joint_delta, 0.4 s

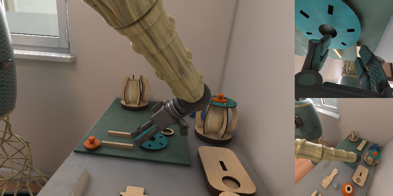R joints 112 31 39 91 -23 -70 59, 685 -134 61, -55 38 -74, -59 -80 3, 62. Torso joints 602. Camera 624 -708 389, 11 94 -32, 99 -9 7

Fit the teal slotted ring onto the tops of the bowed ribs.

R489496497495499508494500
